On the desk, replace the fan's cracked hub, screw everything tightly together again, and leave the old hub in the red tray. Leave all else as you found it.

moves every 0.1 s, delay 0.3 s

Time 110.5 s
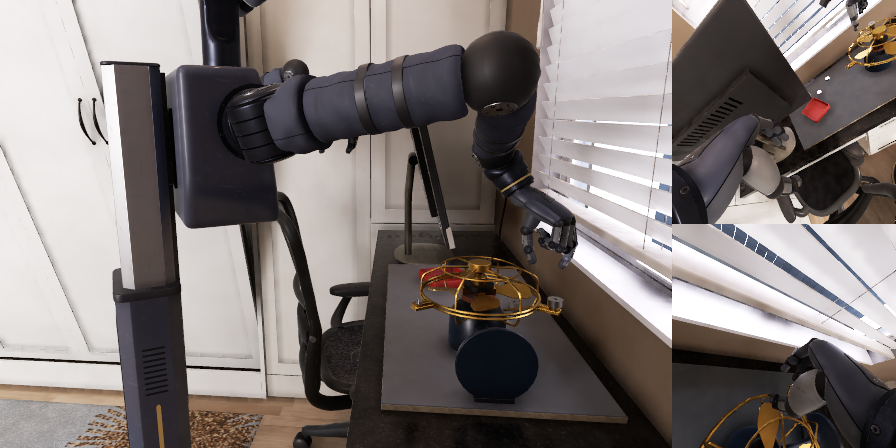C514 R589568451500600501579501439020t515522624i515572626m506543574r490540566l479539559e536491392 L495525570499600501400499509056t515489624i523417625m507418625r490460566l479461560e400501611

R495505480499527500500
R495504484500521500500
R496503488500515500500
R497502491499510500500
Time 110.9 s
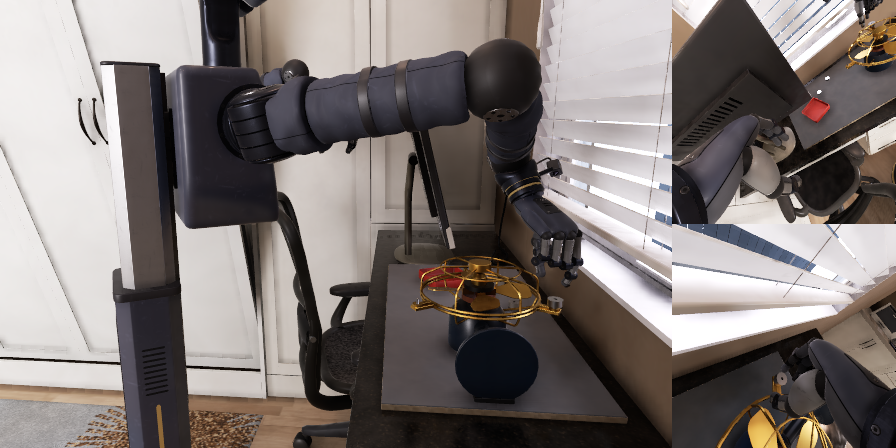C514 R587571440500600500539500408020t515522624i515572626m506543574r490540566l479539559e538493394 L495525570499600501400499509056t515489624i523417625m507418625r490460566l479461560e400501611

R497501495499505500500
hold
R498500498
R498500498500500500500
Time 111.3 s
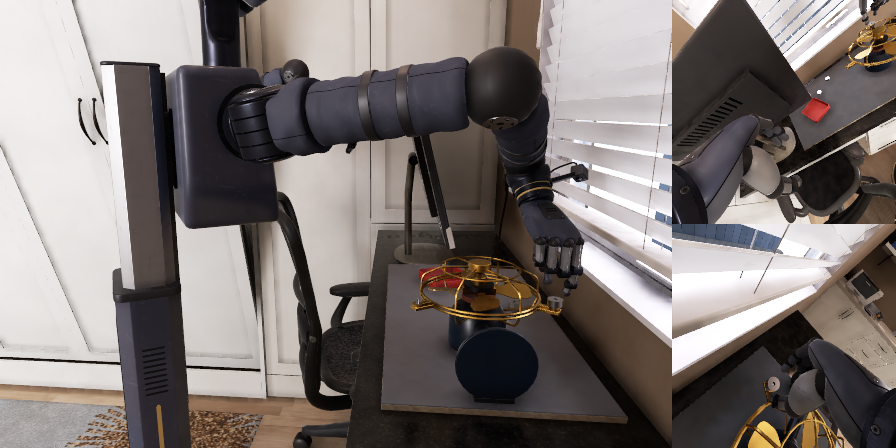C514 R586572435500600500515500401020t515522624i515572626m506543574r490540566l479539559e538495393 L495525570499600501400499509056t515489624i523417625m507418625r490460566l479461560e400501611

hold
hold
hold
hold
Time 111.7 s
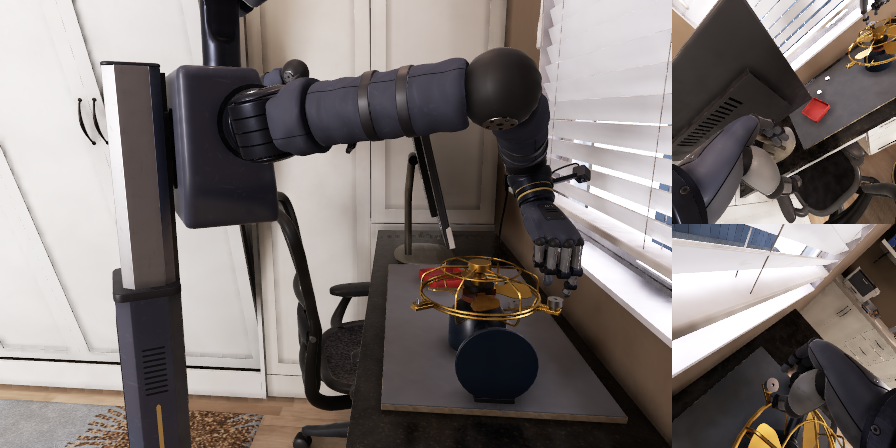C514 R586572435500600500513500401020t515522624i515572626m506543574r490540566l479539559e538495393 L495525570499600501400499509056t515489624i523417625m507418625r490460566l479461560e400501611

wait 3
R498504499
R498509499
R498513500
R498514500
R497512499
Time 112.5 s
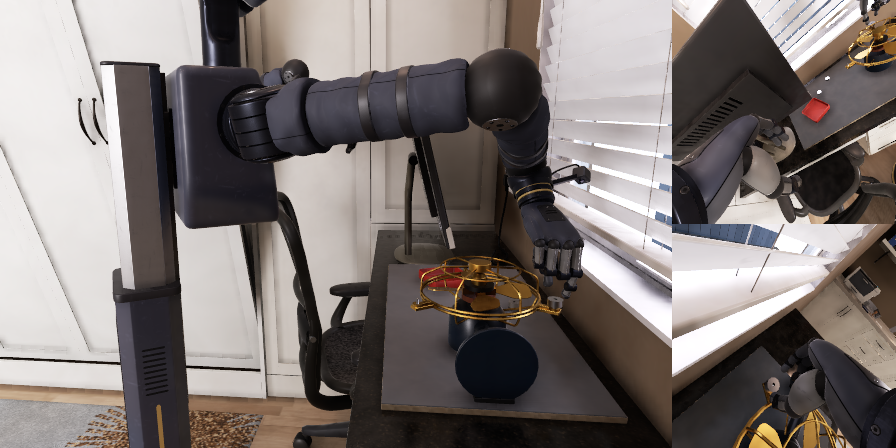C514 R586573435500600500513500401020t515522624i515572626m506543574r490540566l479539559e538495393 L495525570499600501400499509056t515489624i523417625m507418625r490460566l479461560e400501611

R497508499
hold
R498501499
hold
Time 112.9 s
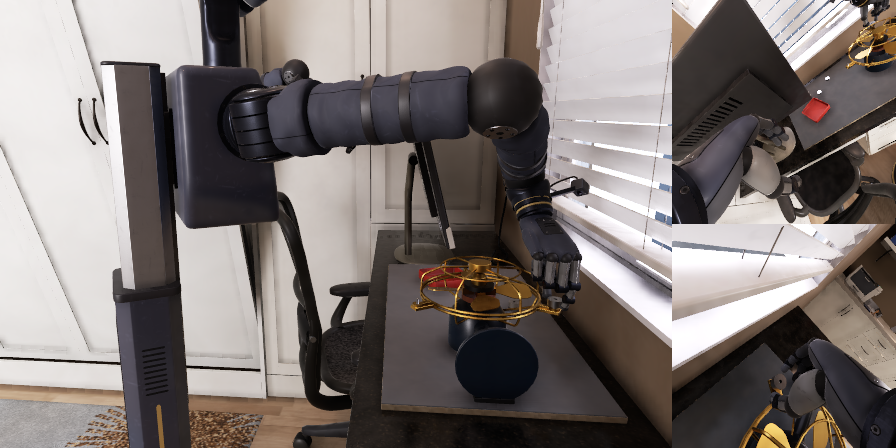C514 R586579435500600500513500401020t515522624i515572626m506543574r490540566l479539559e539498394 L495525570499600501400499509056t515489624i523417625m507418625r490460566l479461560e400501611

hold
Rt500504500i500495500
Rt500505500i500494500
R498500499500499500500t500505500i500494500
Rt500504500i500494500
R498500498500499500500t500504500
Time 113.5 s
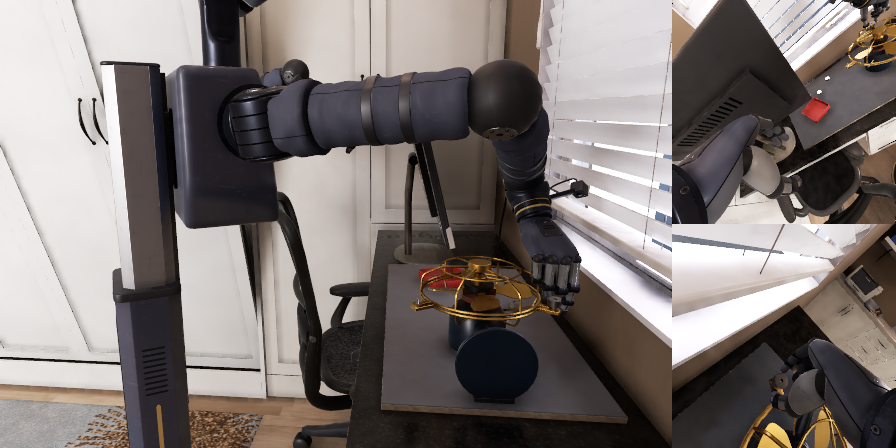C514 R586579435500600500513500401015t515525624i515569626m506543574r490540566l479539559e539498395 L495525570499600501400499509056t515489624i523417625m507418625r490460566l479461560e400501611

R498500498500498500500t500502500i500496499
R498500499500494500500t501508498i501490497m500500498r500500498l500500499
R498500499499489500500t501516495i502483494m500500497r500500497l501500497e507501516
R498500499499483500500t502516495i503483494m500500497
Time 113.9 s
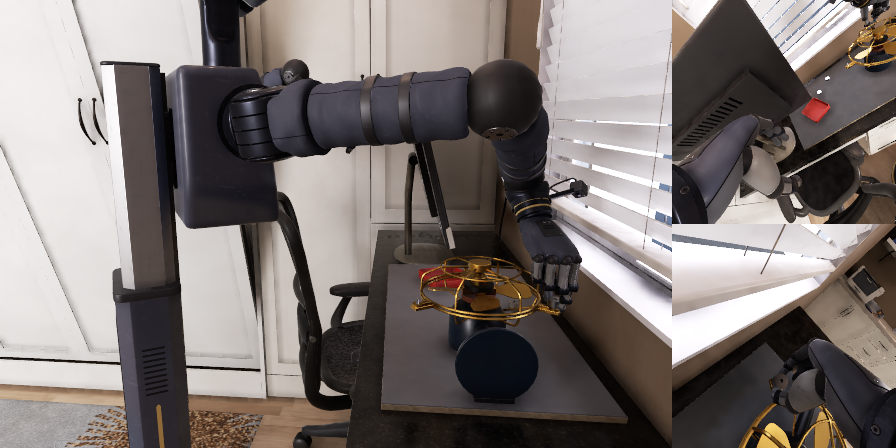C514 R586579435500600500515500401010t515529625i515565626m506543574r490540566l479539559e539498394 L495525570499600501400499509056t515489624i523417625m507418625r490460566l479461560e400501611

R498500499500478500500t501517495i503481494m500500497r500500497l501501497
R498500499500475500500t500518494i503480493m500500497r500500497
R498500499500475500500m500500497l500500498e500509498
R498500499500475500500t499516495i503482494m500500497r500500497l500500498
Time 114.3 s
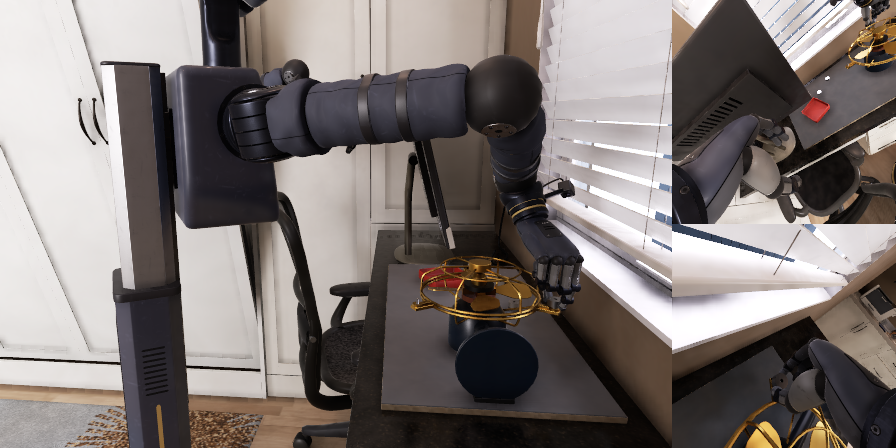C514 R586579435500600500535500406007t516531624i515563625m506543571r490540563l479539557e537497392 L495525570499600501400499509056t515489624i523417625m507418625r490460566l479461560e400501611

R498500499500476500500t500515495i503483494m500500497l500500498
R498499499500480499500t500513496i503484495m500500497r500501497l500501498
R498500500500486499500t500512496i503485495m500500497l500501498
R498500500500493500500i502486496m500501498
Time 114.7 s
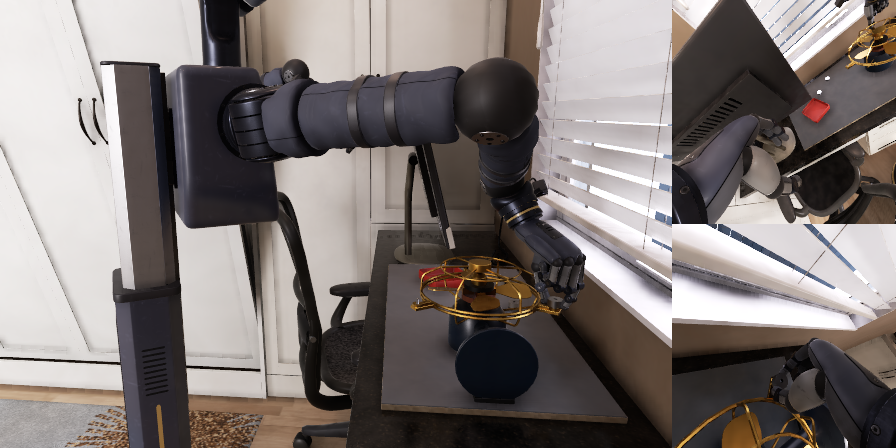C514 R586579435499600500567500426007t516531624i515563625m507544567r490540559l479540554e533499384 L495525570499600501400499509056t515489624i523417625m507418625r490460566l479461560e400501611

Rt500512497m500501498r499501499l500501499
Rm500501499l500501499
Rr500501499
R497500499500498500500t501510497i502487496r500501499
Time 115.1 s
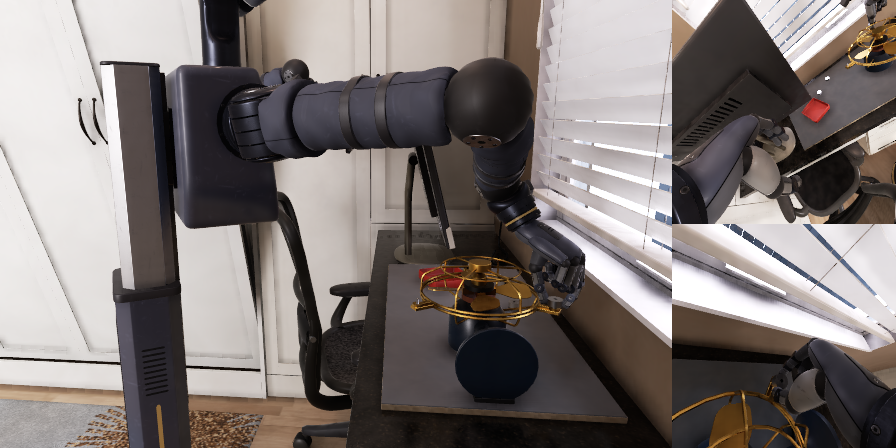C514 R586579435500600500579500439008t515530624i515563626m507544564r490541557l479541552e530499379 L495525570499600501400499509056t515489624i523417625m507418625r490460566l479461560e400501611

R498500499500489500500t501509498i502489497
R498500499500479500500t500507498i502490497
R498500499500466500500t500506498r500501500
R498500499500455500500i501491497
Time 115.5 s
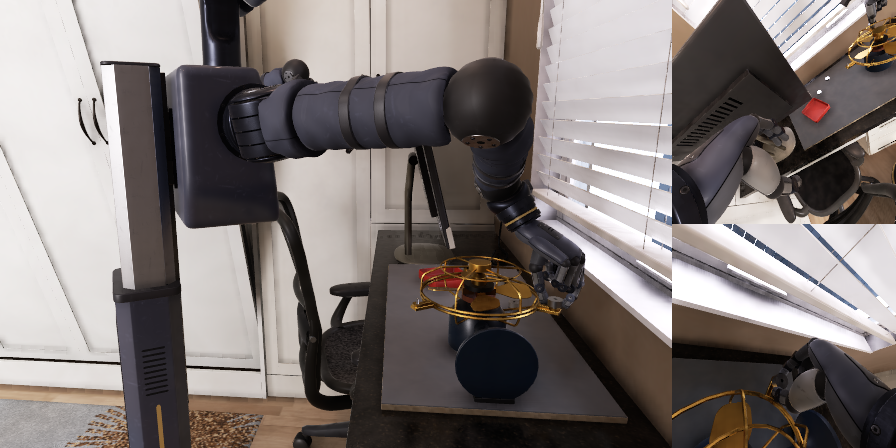C514 R586579435500600500581500442008t515531624i515564626m507545563r490542556l478542551e529499378 L495525570499600501400499509056t515489624i523417625m507418625r490460566l479461560e400501611

R497500499500452500500t501507498i501490497
R497500499500454500500t501512497i502487496
R497500499500459500500t502517495i503482494
R496500499500465500500i503481494
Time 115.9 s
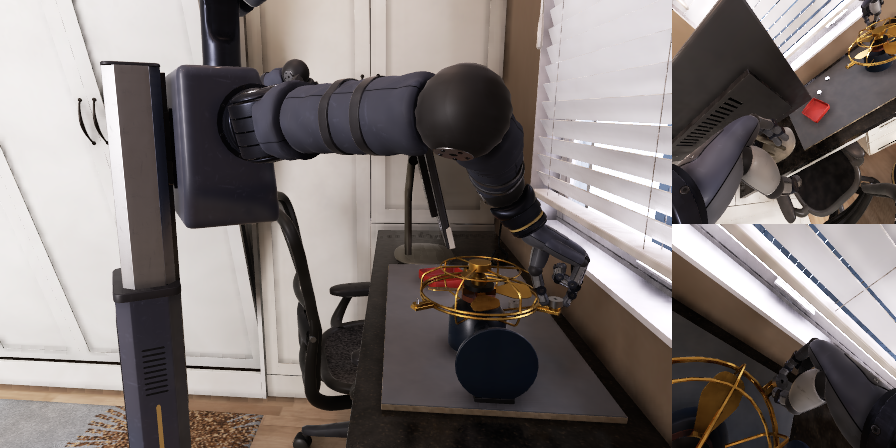C514 R586579435500600500600500493009t514530624i515564625m507545563r490543556l478542551e520502368 L495525570499600501400499509056t515489624i523417625m507418625r490460566l479461560e400501611

R496500499501469500500
R496500499501470500500t501516495
R497500499500471500500t501515496i503483495
R497500499499471500500t501513496i503485495e526501518
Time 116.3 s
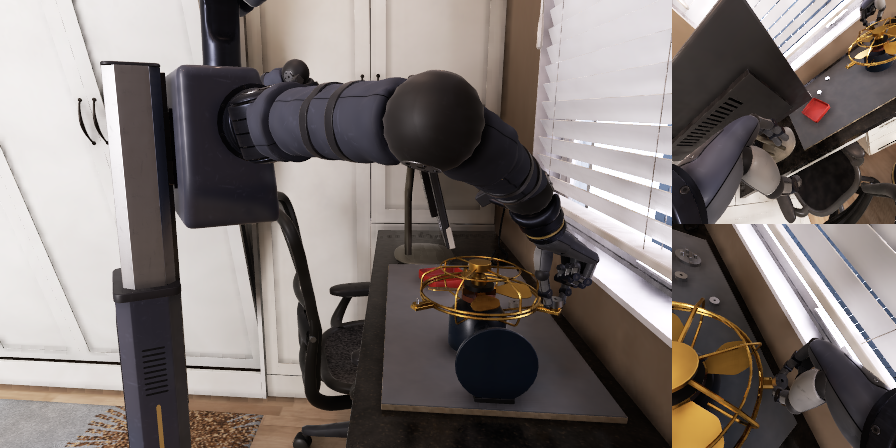C514 R586579435500600500587501549008t515531624i515563625m507545563r490543556l478542551e511504361 L495525570499600501400499509056t515489624i523417625m507418625r490460566l479461560e400501611

R497500499499471500500t500511497i502487496
R497501500500468500500t499509498i501489497e530510523 Le521500504
R497500500500464500500t499507498i501490497
R496501500501464501500t498507498i501492498
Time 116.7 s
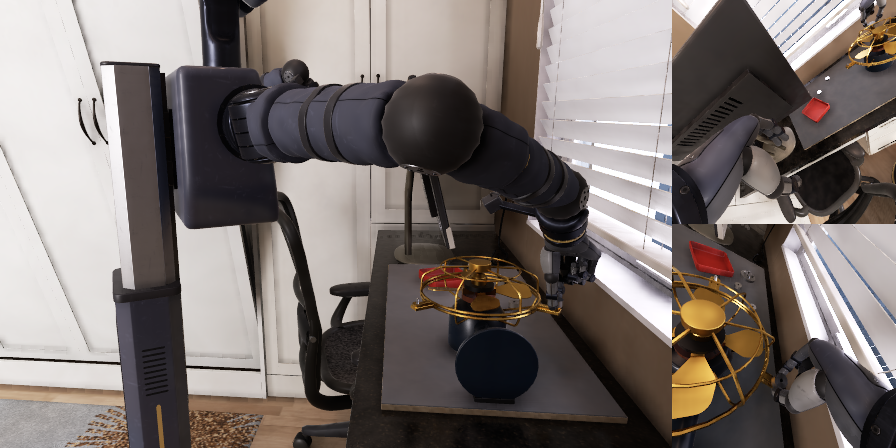C514 R587579435500600500558500581008t516531624i516563626m507545563r490543556l478542551e511505361 L495525571499600501400499509056t515489624i523417625m507418625r490460566l479461560e400501611

R497500500501469501500t498506498i501492498
R497500499500477500500t499505499i501493498m500500501r500500501l500500501
R497500499500488500500t499507498i501492498r500499501
Rt500508498i502491497
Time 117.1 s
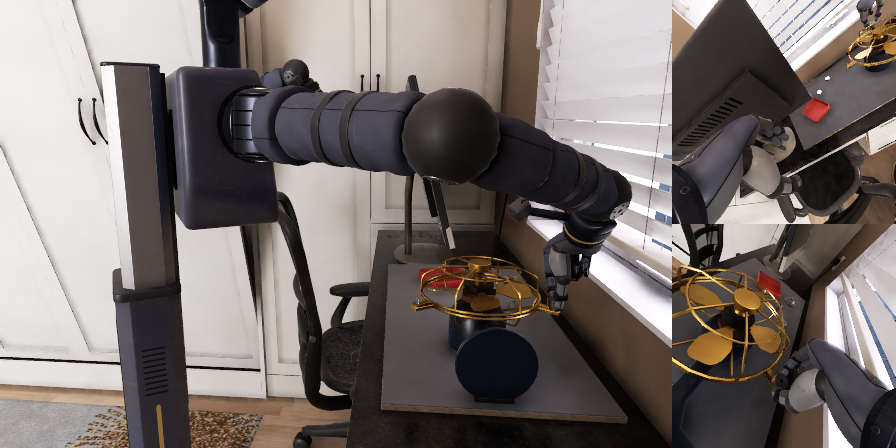C514 R587579435500600500511500599009t515530624i515564626m507545563r490543556l478542551e517508365 L495525570499600501400499509056t515489624i523417625m507418625r490460566l479461560e400501611

R497500499t500509497i502490497
Rt500510497i502489497r499501499l501500499
Rt500506499i501494499r500501499
Rt500501500i500499500r501500500l500500501
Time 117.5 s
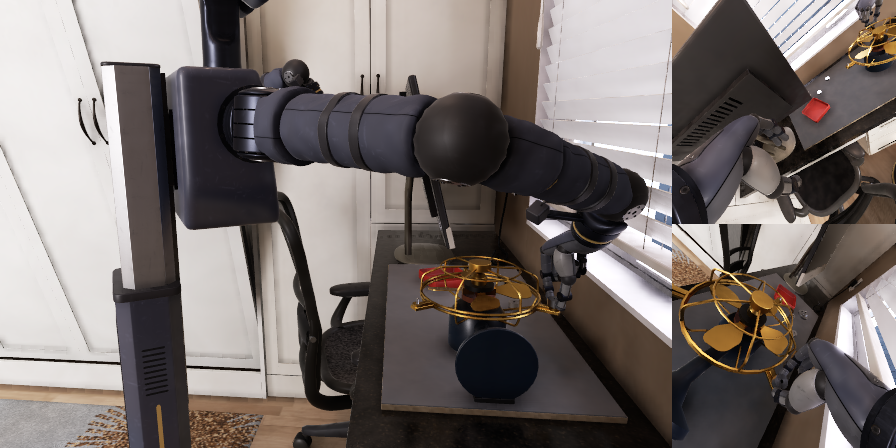C514 R586579435500600501496499600009t515530624i515563625m507545564r490542557l478542552e520509368 L495525570499600501400499509056t515489624i523417625m507418625r490460566l479461560e400501611

R497500499499505499500t500499500i500501500r500499501l500500501
R497500499499514500500t500497500i499503500
R497500499500523500500t501496500i500504500
R498500498500531500500t501495500i500505500m500499501r500500501l500499501
R498500498499535500500t500497500m500498504r500499504l501498503
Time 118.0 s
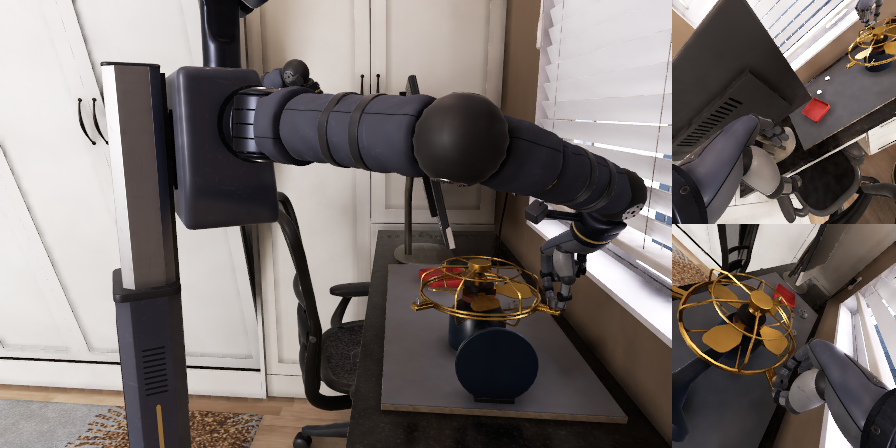C514 R586579435500600500502500600011t514528624i515565626m507545564r490542557l478542552e518508366 L495525570499600501400499509056t515489624i523417625m507418625r490460566l479461560e400501611

R498500499499535500500m500500506l500499502
R498500500500533500500m500500506l501498503
R498500500500532500500m500500506r500500502l501498503
R497501500500531500500m500500502r500500502
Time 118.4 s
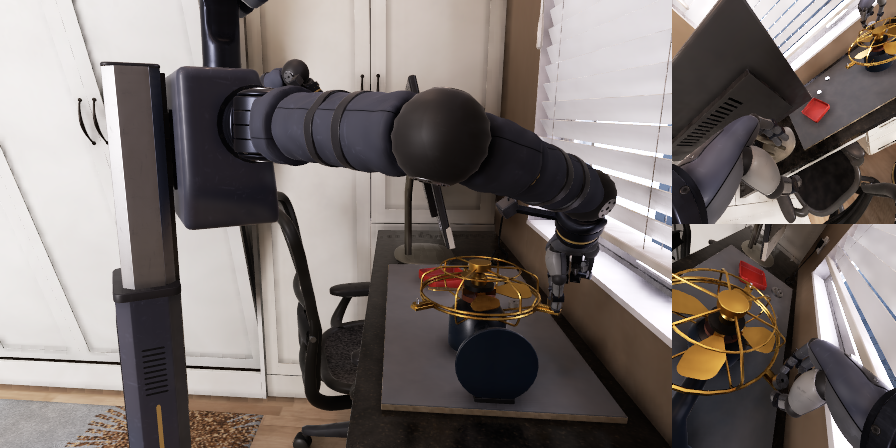C514 R586579435499600499547501588018t515523624i515570626m507543566r490541560l478540554e512507361 L495525570499600501400499509056t515489624i523417625m507418625r490460566l479461560e400501611

R498501500500532499500m499500502r500500502l500500502
R498501499500533500500m499500502r500500502
R499500500500535500500r500500502l500500501
R499501500500541500500r500500502l500500501
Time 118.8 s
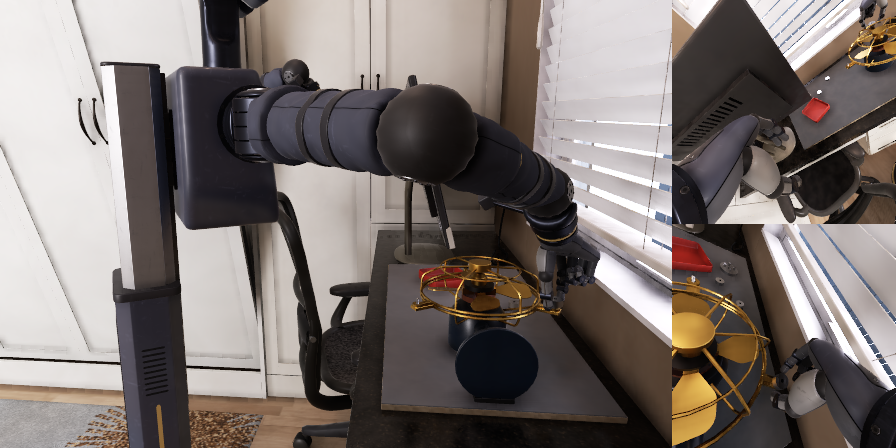C514 R586579435499600500582501557018t515523624i515570626m507543572r490541563l479538557e510507360 L495525570499600501400499509056t515489624i523417625m507418625r490460566l479461560e400501611

R499501500500546500500
R498501500499549500500r500499501l500501501
R498500500499550500500
R498501499499550500500e546507553
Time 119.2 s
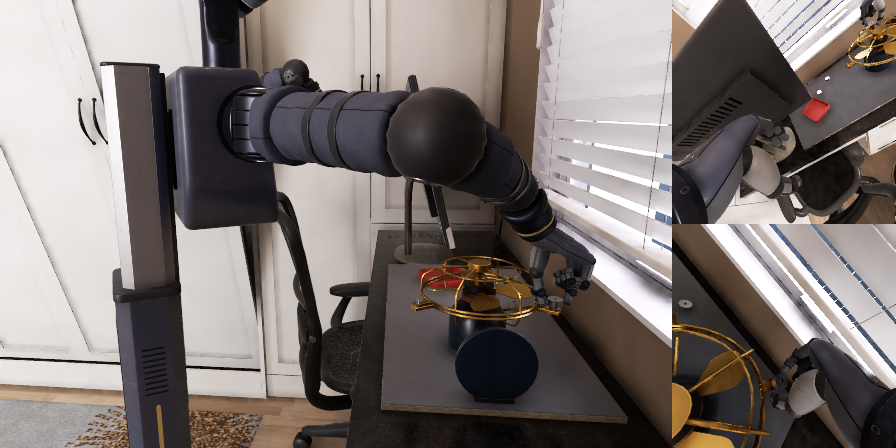C514 R586579435499600500599500512018t515523624i515570626m506543574r490541565l478538558e514508362 L495525570499600501400499509056t515489624i523417625m507418625r490460566l479461560e400501611

R498501500500550501500
R498501500500551501500
R497501500499549501500e533511554
R497501500499539501500
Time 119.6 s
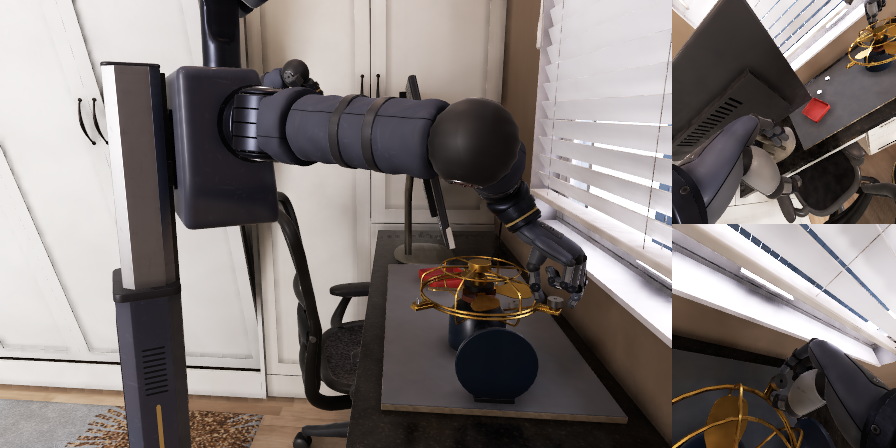C514 R586579435501600500581500442018t515523624i515570626m506543574r490540566l478539559e526510375 L495525570499600501400499509056t515489624i523417625m507418625r490460566l479461560e400501611

R498500500500527500500
R497501499500514501500
hold
hold
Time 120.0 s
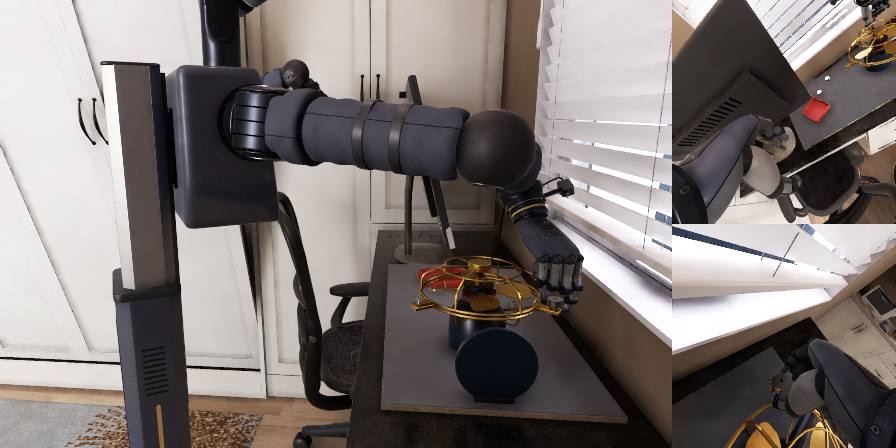C514 R586579435500600500525500403018t515523624i515570626m506543574r490540566l478539559e536513388 L495525571499600501400499509056t515489624i523417625m507418625r490460566l479461560e400501611

R498501500500500500500
hold
Rt500505500i499493499
R499501500
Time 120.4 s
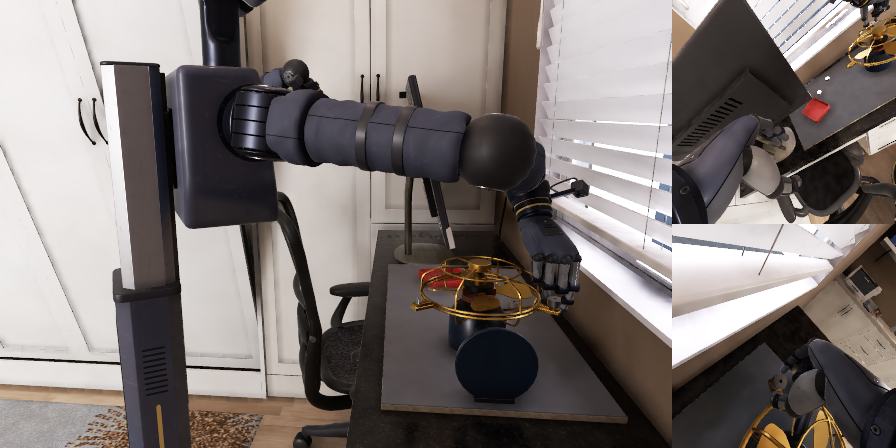C514 R586579435500600500513500401018t515523624i515570626m506543574r490540566l478539559e537513390 L495525570499600501400499509056t515489624i523417625m507418625r490460566l479461560e400501611

R499501500500499500500t500505500i500494500
Rt500504500i500499500
R498501500500499500500t501502499i501497499
Rt501508498i502490497m500500498r500501498l501500498
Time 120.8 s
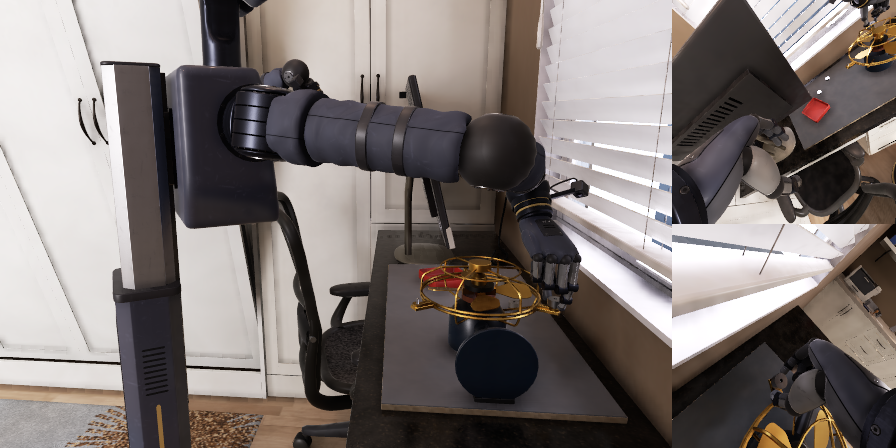C514 R586579435500600500513500401012t515527624i515566625m506543574r490540566l478539559e537514391 L495525570499600501400499509056t515489624i523417625m507418625r490460566l479461560e400501611

R498501499500497500500t502515495i503483494m500500497r500500497
R498500500501488500500t502517495i503481494r500500497l501501497
R498500500501477500500t501517495m500500497r500500497e503497505
R499500500500464499500m500500497r500500497l501500498
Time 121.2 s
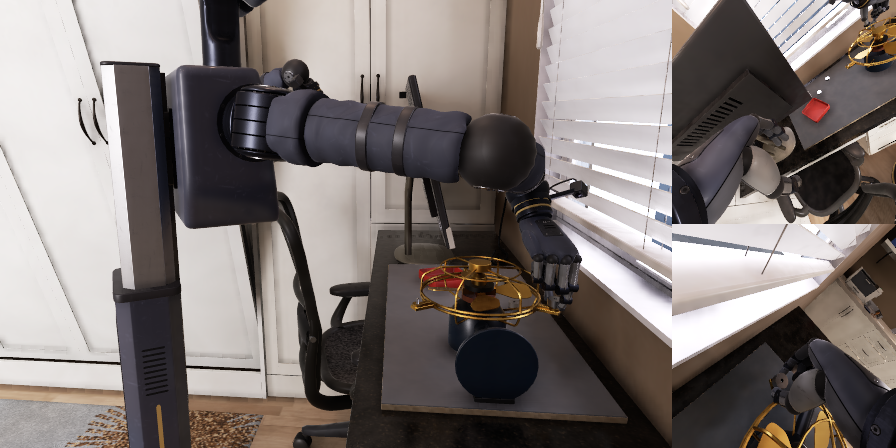C514 R586579435500600500515500401008t515530624i516564625m506543573r490540565l479539558e537514390 L495525570499600501400499509056t515489624i523417625m507418625r490460566l479461560e400501611

R499500500500454499500m500500497r500500497l500500498
R498500500500450500500m500500497r500500497l500500498
R498500500500450500500e486495481
R499501500500450500500t503516494i502481493m500500497r500501497l500501498
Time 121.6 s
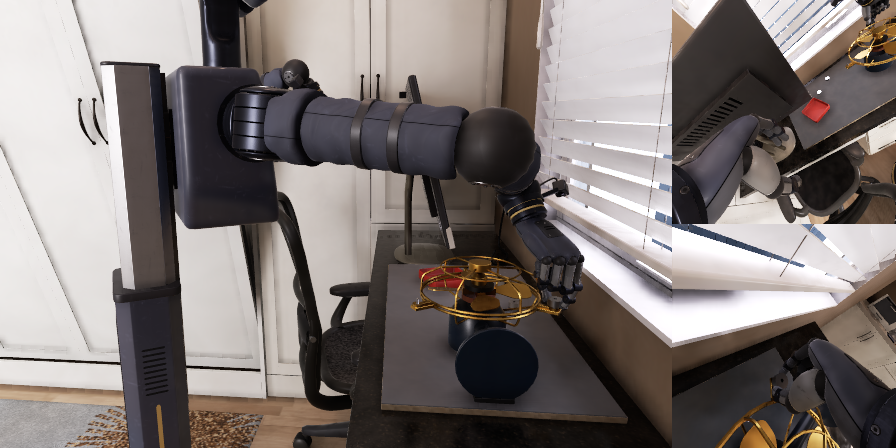C514 R586579435500600500546500411007t515531624i516564625m506543570r490540562l479540556e534511384 L495525570499600501400499509056t515489624i523417625m507418625r490460566l479461560e400501611

R498501500500450500500
R498500500501451500500i502482494m500500497l500501498
R498500500501453500500
R497501500501459500500t502517495m500501498r499501499l500501499
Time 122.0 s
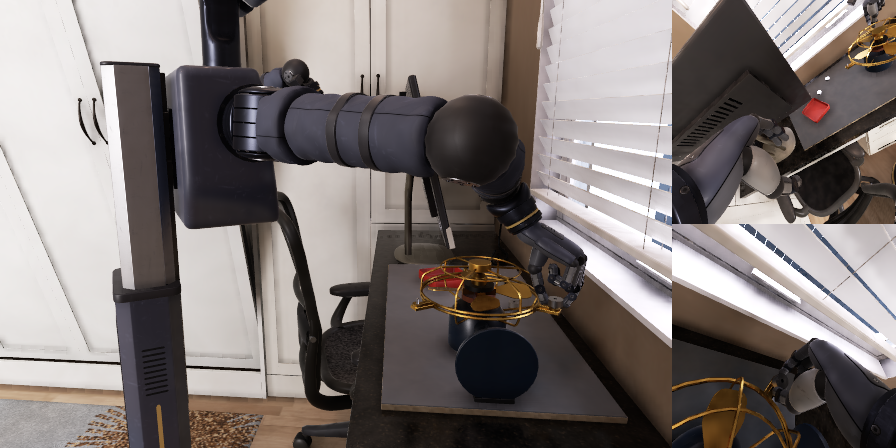C514 R586579435500600499597500476007t515531624i515563625m506543566r490541558l479541553e519509367 L495525570499600501400499509056t515489624i523417625m507418625r490460566l479461560e400501611

R497501500501464500500
R497501500500467500500
R497501500500468500500m500501500r500502499
R498501500500468500500e525499517
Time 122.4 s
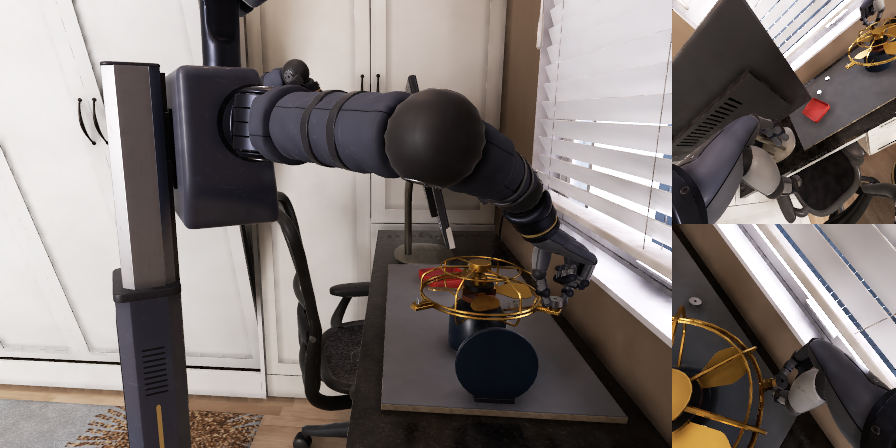C514 R586579435499600500591501541008t515531623i515563625m506544563r490541557l478542551e510508360 L495525570499600501400499509056t515489624i523417625m507418625r490460566l479461560e400501611

R498501500500468500500
R498500500500467500500
R497500500500464500500e532513527
R497500500501464500500
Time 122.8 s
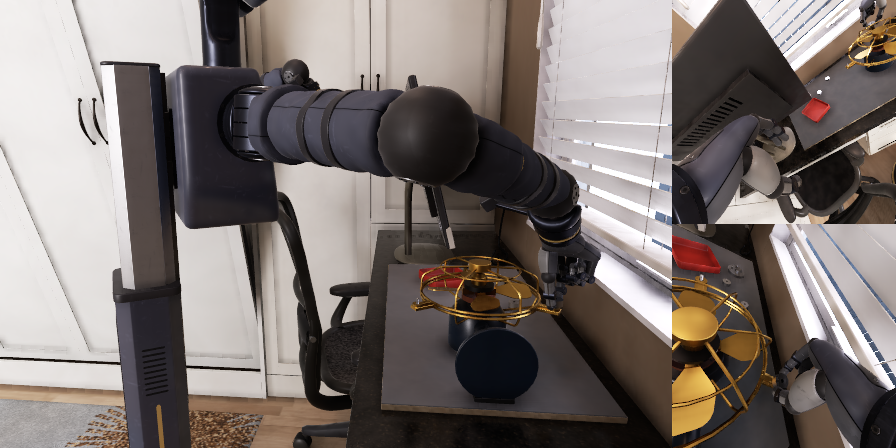C514 R587579435500600500562501579008t516530624i515563625m506545563r490543556l478542551e511507361 L495525570499600501400499509056t515489624i523417625m507418625r490460566l479461560e400501611

R497501500501468500500
R497500500500474500500
R497500500500484500500
hold
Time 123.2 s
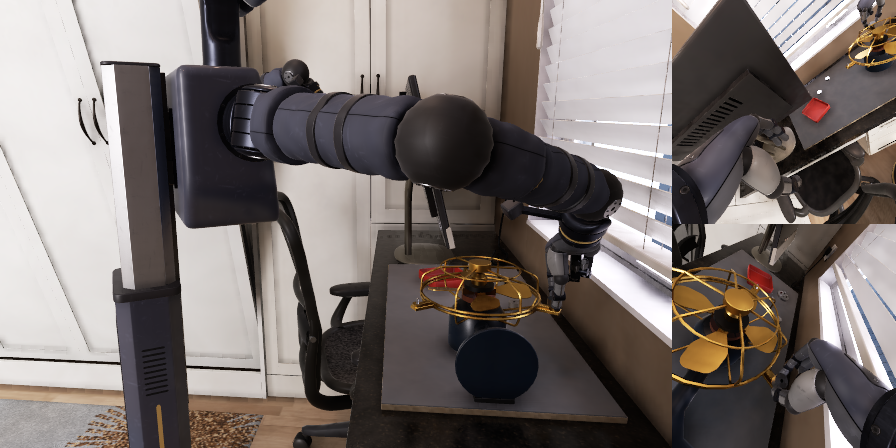C514 R587579435500600500521500598008t516530624i515563625m506545563r490543556l478542551e516510364 L495525570499600501400499509056t515489624i523417625m507418625r490460566l479461560e400501611

hold
hold
Rt500509498i501491498
R498500500499503500500t501500500i500499500
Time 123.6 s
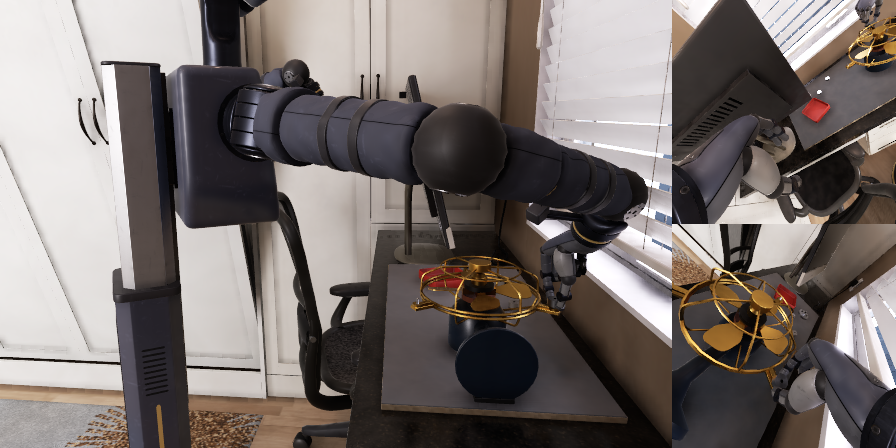C514 R586579435500600501496499600008t516530624i515563625m506545563r490543556l478542551e520511368 L495525570499600501400499509056t515489624i523417625m507418625r490460566l479461560e400501611

R498500500500511500500t500499500i500501500
R498500499500521500500t500498500i500503500
R498501499500530500500t501497500i500504500
R498501499499535499500t501496500i500505500m500500502r500499502l500499501
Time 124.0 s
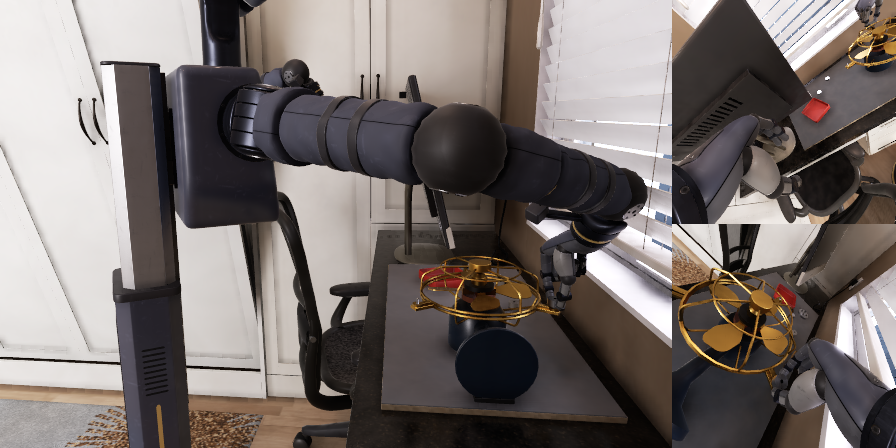C514 R586579435500600500497500600010t516529624i515563625m506545563r490543556l478542551e520511368 L495525570499600501400499509056t515489624i523417625m507418625r490460566l479461560e400501611

R498500499499536499500t500496500m500498506r500496504l501498505
R498499499500535500500t499498500m500498507r500499505l500499503
R498500499500533500500i500501500m500499507r500499503l501498503
R498501500500532500500m500500505r500501504l501498503
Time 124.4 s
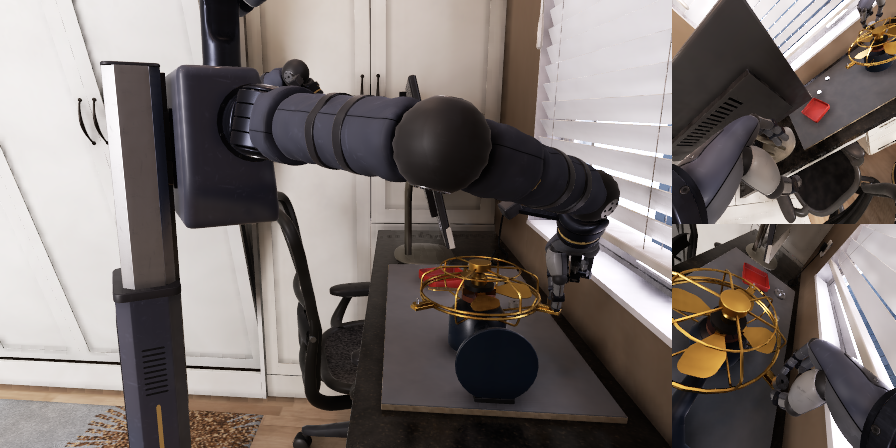C514 R586579435500600499544501590017t516525624i515568625m506545564r490542557l478541552e512509361 L495525570499600501400499509056t515489624i523417625m507418625r490460566l479461560e400501611

R498501500500533500500m500500502
R498501499500534500500m500500502r500501503l500500502
R499500499500536499500r500500502l500500502
R499501500500542499500m500501502
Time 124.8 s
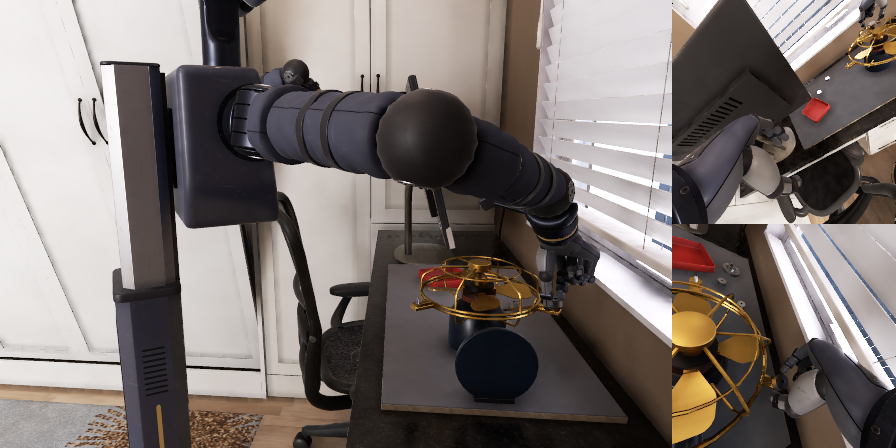C514 R586579435499600500581501558018t515523624i515570625m506543572r490541562l479539557e510508360 L495525570499600501400499509056t515489624i523417625m507418625r490460566l479461560e400501611

R499501500500546500500r500499501l500500501
R499501500500549500500r500499501
R499500500499551500500e546511546
R498501500499551500500
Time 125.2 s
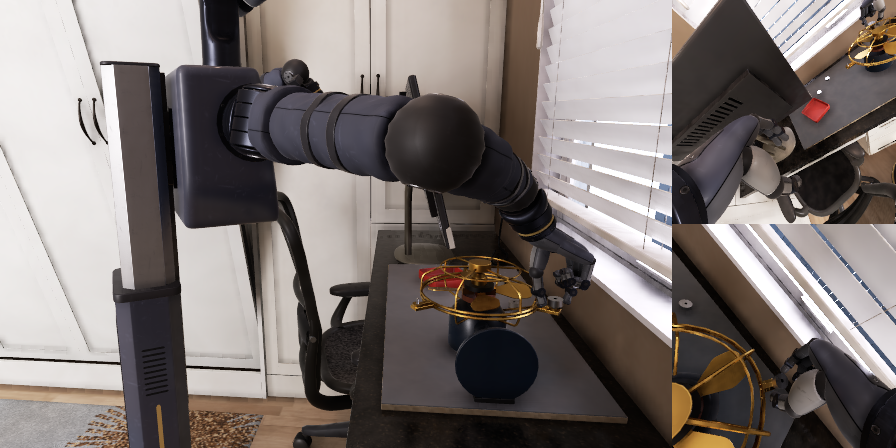C514 R586579435500600500599500512018t515523624i515570625m506543574r490541565l479538559e513510362 L495525570499600501400499509056t515489624i523417625m507418625r490460566l479461560e400501611

R498500500499550500500
R497502500500550501500e537512554
R498501500500549501500
R498500500500539501500
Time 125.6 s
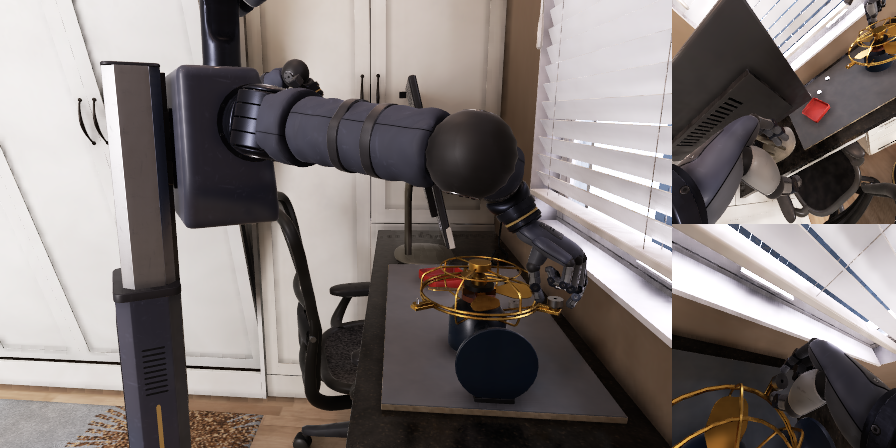C514 R587579435501600500581500441019t515523624i515570625m506544574r490540566l478539559e526513374 L495525570499600501400499509056t515489624i523417625m507418625r490460566l479461560e400501611

R497501500500527501500
R497501500500514501500
hold
hold
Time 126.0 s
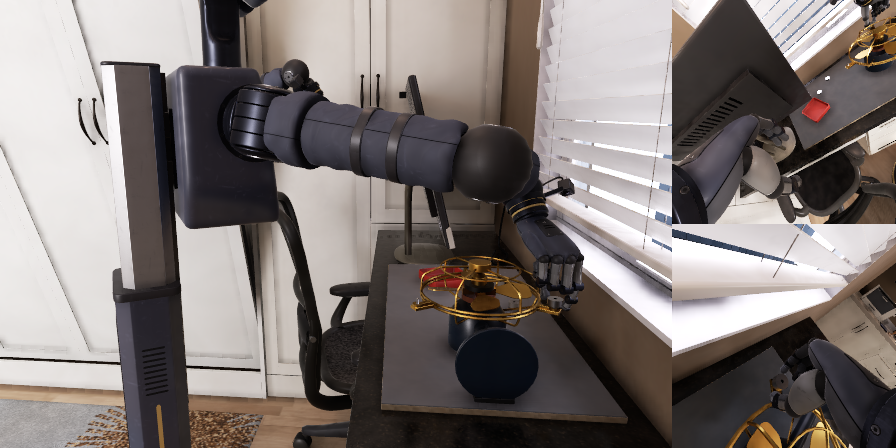C514 R586579435501600500526500403019t515523624i515570625m506544574r490540566l478539559e535517388 L495525571499600501400499509056t515489624i523417625m507418625r490460566l479461560e400501611

R499500499500500500500
Rt500505500i500495500
hold
R498501499500499500500t500505500i500495500
